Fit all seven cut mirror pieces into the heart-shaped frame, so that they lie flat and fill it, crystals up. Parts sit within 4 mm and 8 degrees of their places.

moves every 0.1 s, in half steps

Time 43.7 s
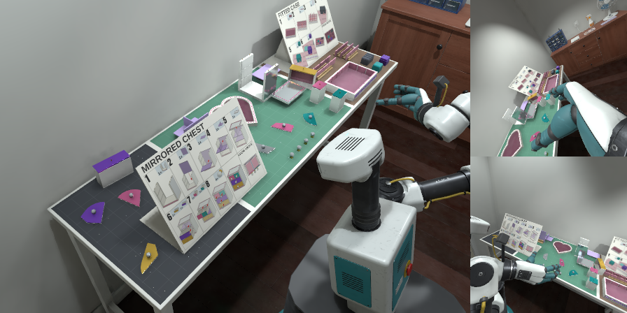C545 R618662483430534563568507573096t515488623i521606624m504606625r487607622l472604602e693694437

R497496497
Rm500498500
Ri498500500m500481499r500489501l500498501
Ri496500500m500456485r500458494l502476507
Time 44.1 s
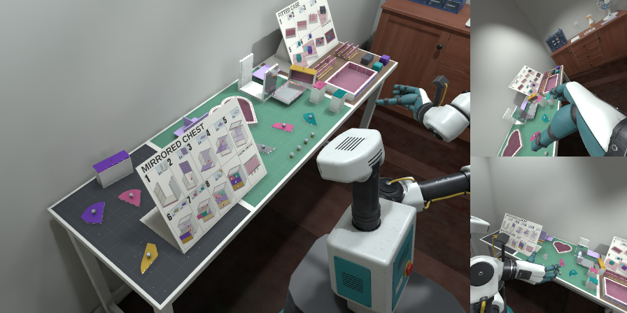C545 R617662483430534563568507573096t515488623i520606624m504595625r487600622l472603603e693694436

Ri495500500m502444462r502436467l506446496
Rm502458456r503448447l507438468
Ri498500500m502481468r502475456l504462454
Rr501496479l502488462
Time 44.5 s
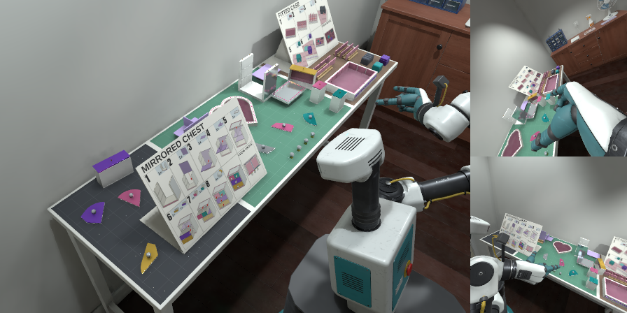C545 R617662483430534563568507573071t515488623i516604624m506544580r490539572l478538570e693694436

Rm500499494l500500484
Rm500500495r500501495l501500495
R500490496l500500498e501500513
R504476494r500500498e505484513
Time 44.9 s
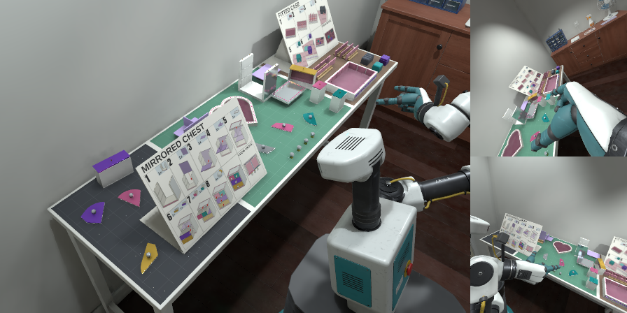C545 R618662483430534563568507573072t515488623i516605624m506543574r490540567l479539560e694694436

R506458493501500502500r500500499e509462511
R501444493e510446504
R498442494r500501499e510438502
R497448497e510440509
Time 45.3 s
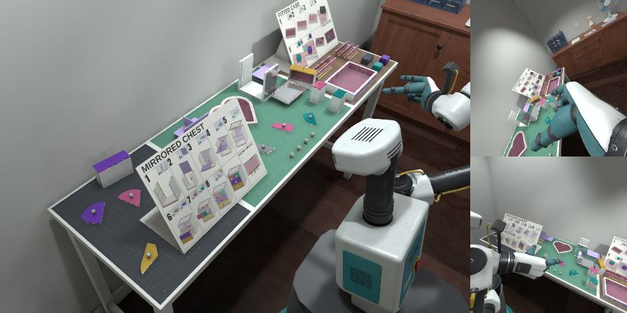C545 R619651482430533563568508573072t515488623i516605624m506543574r490540566l478539560e696683434

R494454500e507444517
R492462501e506450526
R490476502499500498500e504462540
R492490501
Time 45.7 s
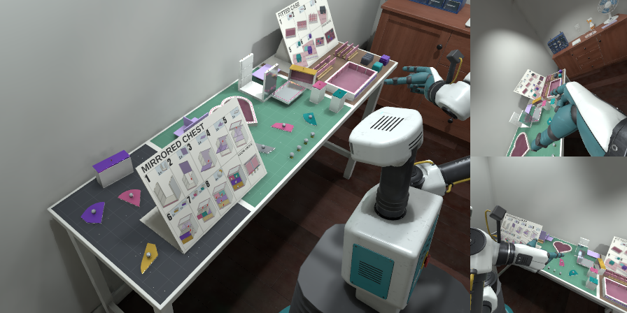C545 R618644482430533563568508573072t515488623i516605624m506543574r490540566l478539560e697672437

hold
hold
hold
hold
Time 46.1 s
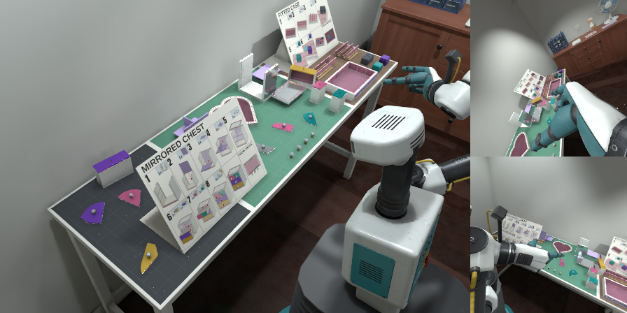C545 R618645483430534563568508573072t515488623i516605624m506543574r490540566l478539560e697672439

R487492505498496494500t500504501i500496501
R475492517493490490500t500512501i500489501
R451504534489486485500t500511501i500488501
R429522547488484481500t500513500i500486500
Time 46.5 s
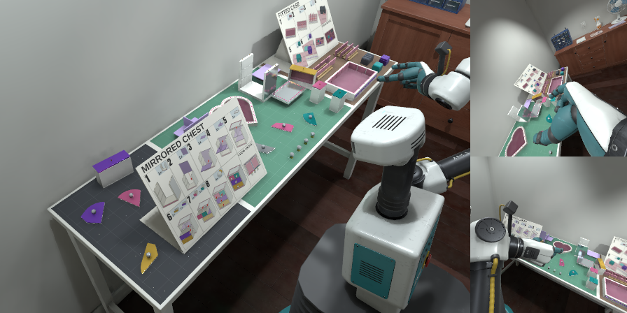C545 R612646487428542556564506577055t515499624i516594625m506543574r490540566l478539560e695668443

R414538554490484481500t500512500i500487500
R410546555490484481500t500513500i500487500
R412554554490486481500t500514500i500487500
R416558553490486482500t500512500i500488500
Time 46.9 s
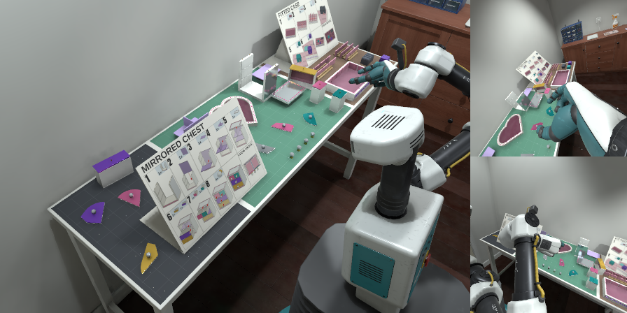C545 R594657499430556544556504583031t515514624i516577625m506543574r490540566l478539560e687660456

R420562553493486483500t500510500i500488500
R421564555493484483500t500509500i500496500
R424568556493484483500t500508500i499496500
R428570556494484485500t500501499i500496499
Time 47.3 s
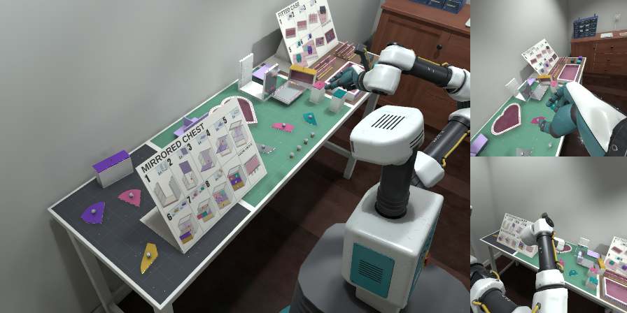C545 R579672511433567533546503589016t515525624i515570625m506543574r490540566l478539560e677656468

R433574557496484486500t501509498i501485497m500500498r500500498l501501498
R435576558496482486500t500504499i500496499m500501500r500500499l501500500
R442578557498480486500t501513497i501491497m500500498r500500498l500500498
R444580558498480486500t499499501i499502501m500500501r500500501l500500501
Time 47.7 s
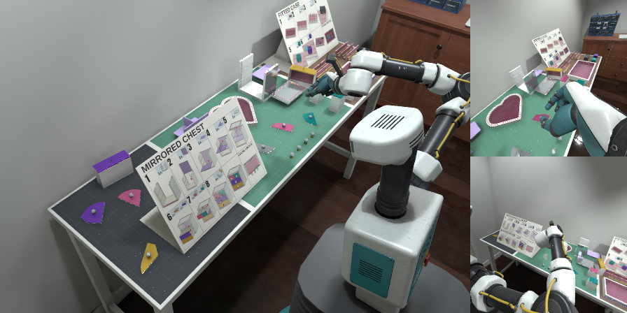C545 R568687521436573523536502593006t516531623i516561623m506544573r490540565l479539559e668654476

R450582560498480486500t500505499i501494499m500500499r500500499l500500499
R456582560499478487500t499493502i499508502m500500502r500500501l500500501
R463588561500476489500r500500501
R469590561500476489500i499508502
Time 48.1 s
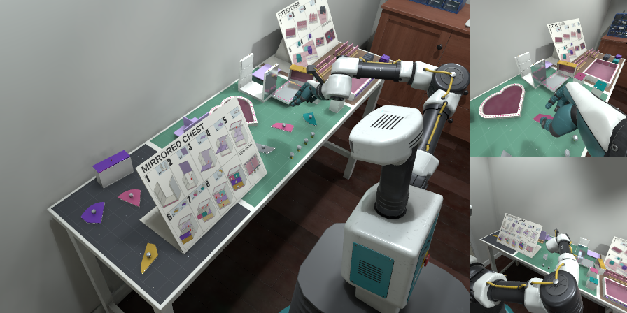C545 R558709535441580511519501598011t515529624i516565625m506543574r490540566l478539559e657652483

R478580551502478488500i499503501
R486568539502480490500
R492550523502486495500
R497534512501492497500
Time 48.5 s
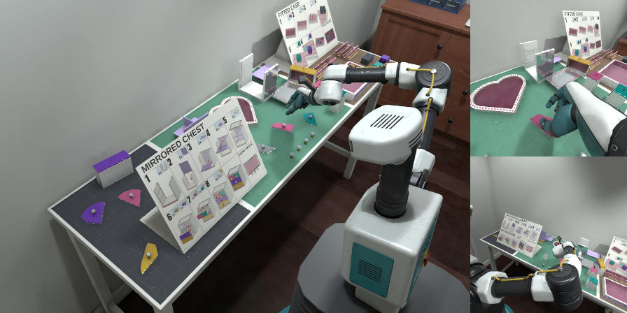C545 R556723542445584504507500600013t515527624i515567625m506543574r490540566l478539559e649653488

R499514503501496497500
R500502500502498499500
hold
hold
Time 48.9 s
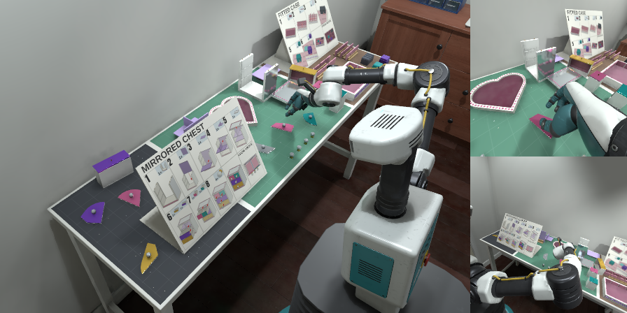C545 R556725543446584504506499600013t515527624i515567625m506543574r490540566l478539559e648654488

hold
hold
R500494496
R500492494
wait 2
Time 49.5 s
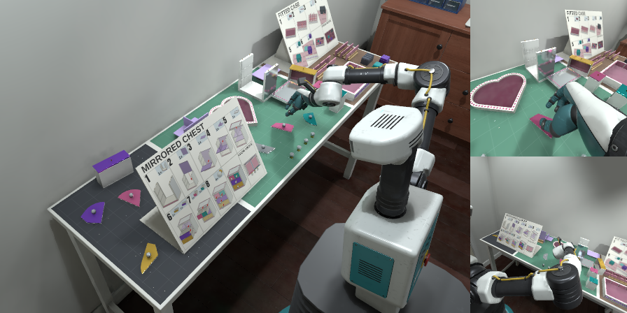C545 R556724543446584504506499600013t515527624i515567625m506543574r490540566l478539559e648654488

hold
R499514498t500502500i500498500
R499530498t501507499i501493499m500500499r500500499l501500499
R497540499497500499500t500504499i500497499m500500499r500500499l501500500
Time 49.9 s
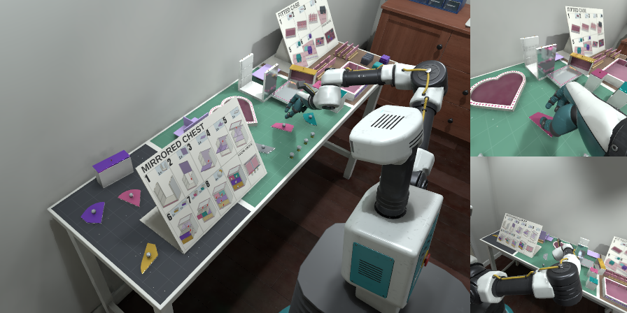C545 R555728543446584503506500600008t515531624i516563625m506543574r490540566l479539559e647653489

R497540499t501508498i501493498m500500498r500500498l500500499
R497540499500500500500t499497501i499502501m500500501r500500501l500500501
R499538498r500500501
R499532498t499495501
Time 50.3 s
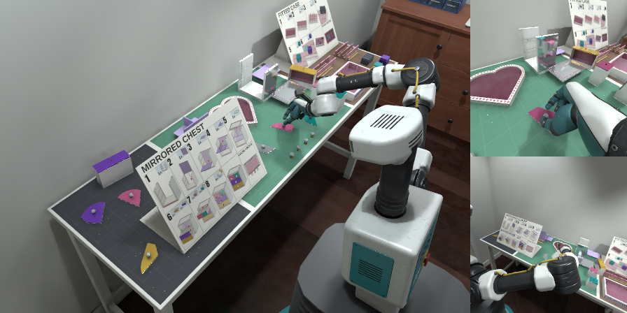C545 R555737543446584503506500600009t515530624i515564626m506543574r490540566l479539560e640652491

R501528497i500501500
R501520497
R500512496
hold
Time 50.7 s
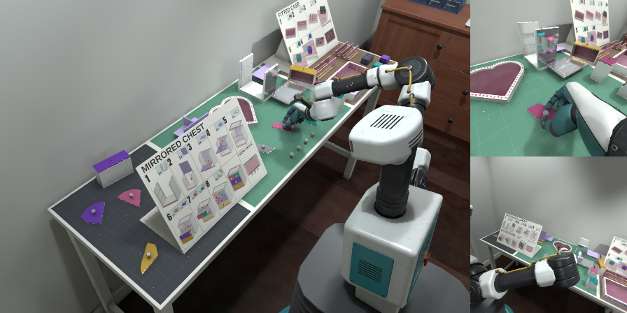C545 R555741543446584503506500600010t515529624i515564625m506543574r490540566l479539560e636652491

hold
hold
R499498498
R499500498502502499500
hold
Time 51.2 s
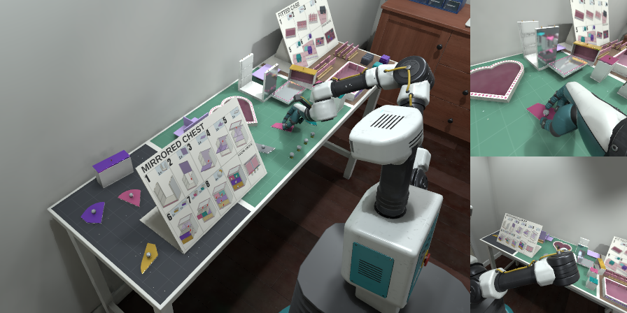C545 R555742543446584503506500600010t515529624i515564625m506543574r490540566l479539560e635651491

hold
hold
R501498497
R501498497500498500500
hold
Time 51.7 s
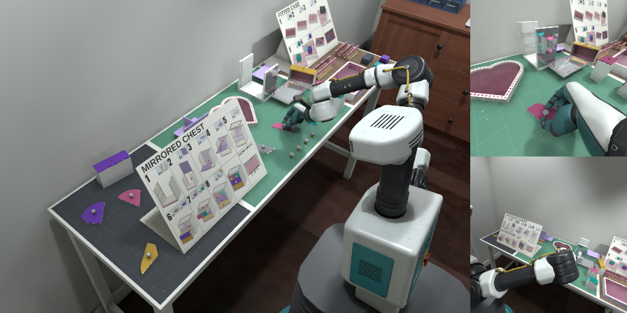C545 R555742543446584503506500600010t515529624i515564625m506543574r490540566l479539560e634651491

hold
Ri499501500
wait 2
Rt500504500i500496500
R501498497
Rt500499500i500495500
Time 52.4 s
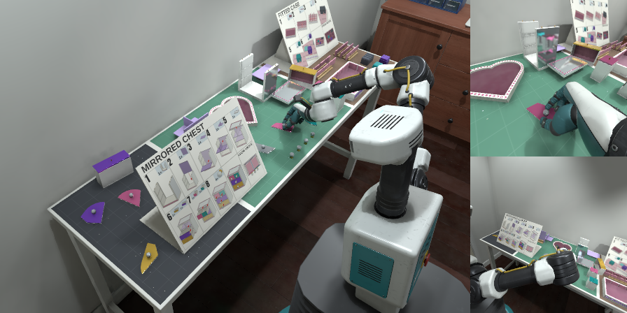C545 R555742543446584503506500600008t515530624i515562626m506543574r490540566l479539560e635651491

Ri500495500
R501500497t501506498i501495498m500500499r500500499l500500499
Rt501514497i501490497m500500497r500500497l500500498
Rt502519495i503487495l501500497
R500498496t501518495i502486495m500500497r500500497
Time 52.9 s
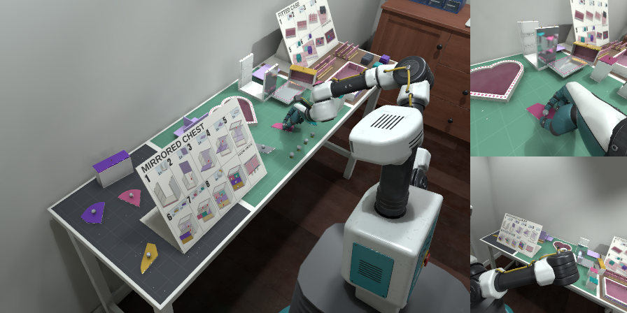C545 R555742543446584503506500600007t515530625i516560625m506544572r490540564l479539558e635652491

Rm500500497r500500497l501501497
Rm500500497r500500497
Rm500500497r500500497l500500498
Rm500500497r500500497l500500498
hold
Rm500500497r500501497l500501498
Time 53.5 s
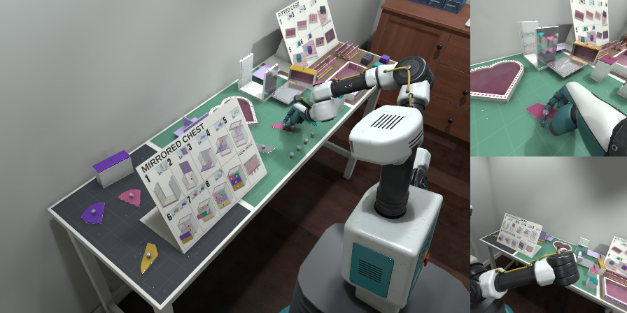C545 R555742543446584503506500600007t516530625i516559625m506544568r490540559l479540554e635652491

hold
Rm500500497l500501498
hold
Rm500501498r499501499l500501499
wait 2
Rt500509498i501493498
R501496497t500499500i500499500m500499500r501499500
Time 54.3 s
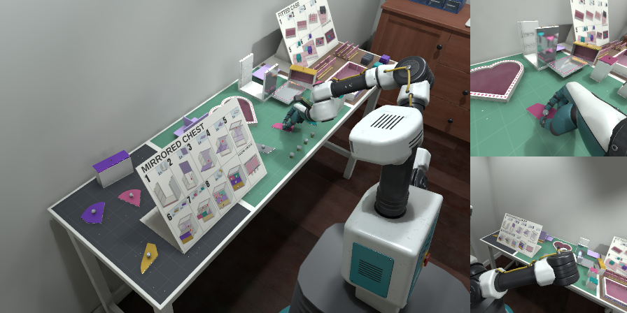C545 R555742543446584503506500600008t516530625i516559625m507545563r490542556l478542551e635652491

Rt500498500i500502500
Rt500496500i500504500
hold
Rt500498500
Ri499502500
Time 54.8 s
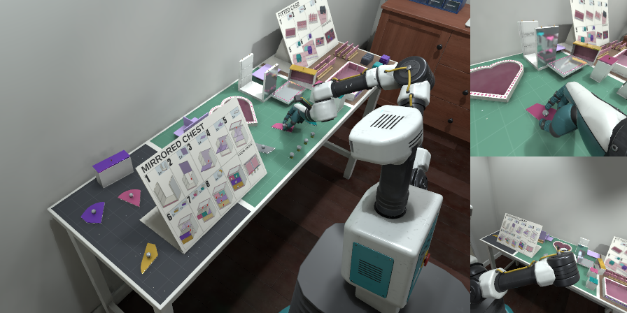C545 R555742543446584503506500600013t515526625i516563625m507544563r491541556l478542551e636652491

hold
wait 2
Rt499507500i500497501m500500511r499500510l501497509
hold
Ri501496500
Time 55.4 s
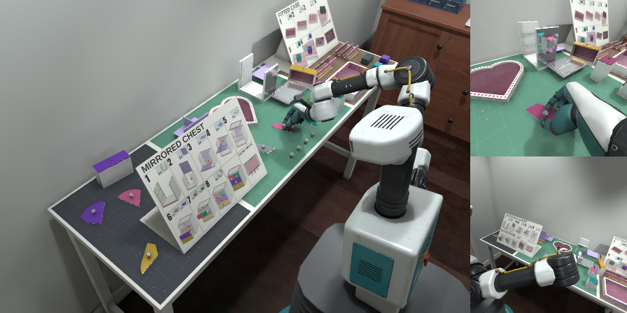C545 R555742543446584503506500600009t515529625i515562626m507543571r490540564l479539558e636652491

Rt500501499i501493499
Rt500504499i500496499
Rt501510497i501491497m500500499r500500499l500501499
Rt502517495i502487495m500500497r500500497l500500497
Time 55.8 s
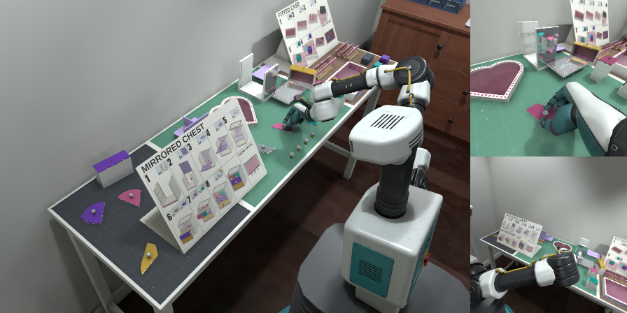C545 R555742543446584503506500600008t515529625i516559625m507544574r490541566l479539559e636652491

Rt502520494i503484494l501500497
Rm500500497r500500497l501500497
Rm500500497r500500497l501501497
Rm500500497
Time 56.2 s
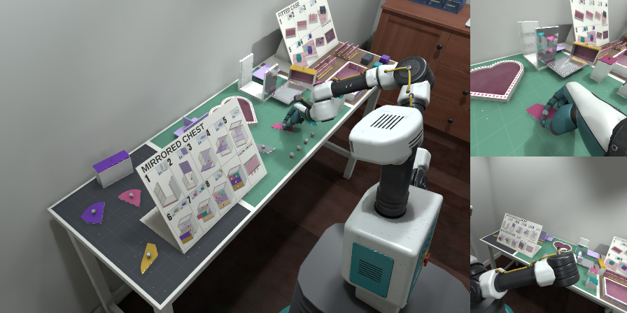C545 R555742543446584503506500600007t515530625i516559625m507544570r490540562l479539556e636652491

Rm500500497r500500497l500500498
Rm500500497r500501497l500500498
Rt501515496i501488496r500500498
Rt500505499i500496499m500500501r500500501l501500500
R498494496t500499500i500501500l500500501
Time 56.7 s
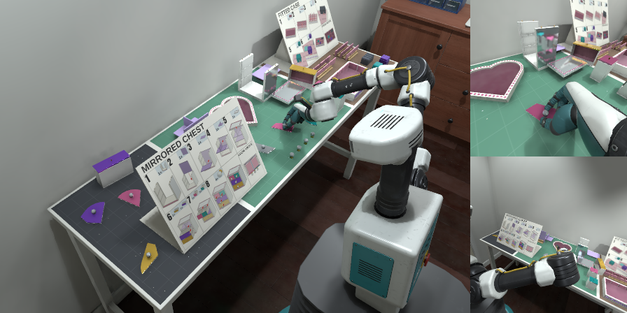C545 R555742543446584503506500600007t515530625i516559625m507544567r490541559l479540553e636652491

Rt500497500i500503500
Rt500495500i500505500l500500501
R501496497
Rt501499500i500504500m500500502r500500502l500500502
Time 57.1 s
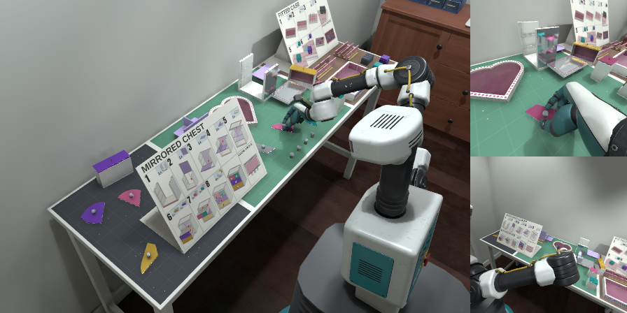C545 R555742543446584503506500600014t514525625i516563625m507544568r490541561l479540555e636652491

Ri499502500r500499503
Rt500502499
Ri499501500m499500502r500500502l500500502
Rr500500502
Rt500501500m500500502r500500502
Rm500500502r500500502l501500502
